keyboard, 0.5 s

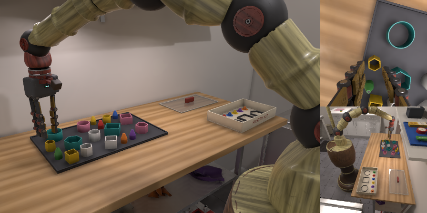R -364 359 770, 0 100 0, 55 0 84, 34. Base. Camera 446, 1 33 94, 100 -2 0

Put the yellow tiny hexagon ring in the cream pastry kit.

> a1 f35 w3
